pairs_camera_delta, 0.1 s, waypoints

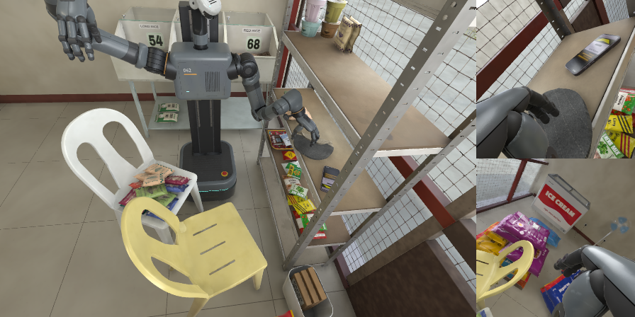R -415 -318 640, -6 68 73, 13 73 -67, 96, tips 17 -13 122, 29 106 123, 6 107 125, -18 107 121. L 318 -91 1111, -6 68 73, -92 -32 23, 79, tips 17 1 124, 28 -94 125, 6 -95 125, -17 -95 121. Camera 1525, 6 -68 -73

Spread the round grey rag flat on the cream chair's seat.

R: position x=+0 y=+1 z=+0 | L: position x=-1 y=+3 z=+5 rotation rx=+0.4 ry=-0.4 rz=+0.2 grip=+1 thumb thumb_x=+0 thumb_y=+1 thumb_z=+0 index index_x=+0 index_y=+0 index_z=+0 middle middle_x=+0 middle_y=+0 middle_z=+0 ring ring_x=+0 ring_y=+0 ring_z=+0
